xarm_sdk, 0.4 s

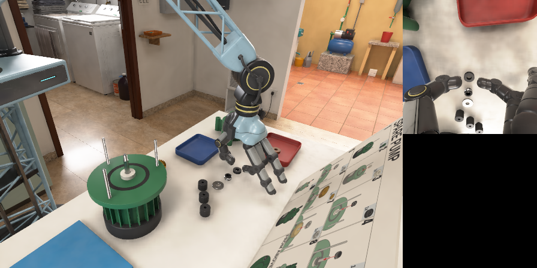R 808 173 20, -1 0 -100, 92 -39 -1, 29, tips 0 -28 158, 30 122 159, 0 25 160, -30 123 159. Base. Camera 896 -412 467, -29 81 -51, 94 35 3
arm.set_servo_cartesian([808.0, 173.3, 19.5, -179.6, 0.4, 67.3])
arm.set_gripper_position(164)
arm.move_thumb(0.0, -28.0, 157.7)
arm.move_index(30.3, 122.3, 158.6)
arm.move_middle(0.0, 24.7, 159.9)
arm.move_ring(-30.3, 122.6, 159.0)
base.move(0.0, 0.0, 0.0)

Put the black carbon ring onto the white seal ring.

arm.set_servo_cartesian([807.6, 173.9, 7.4, -179.8, 0.3, 67.3])
arm.set_gripper_position(142)
arm.move_thumb(0.0, -26.2, 157.6)
arm.move_index(30.3, 124.3, 156.7)
arm.move_middle(0.0, 25.1, 159.8)
arm.move_ring(-30.3, 125.4, 156.2)
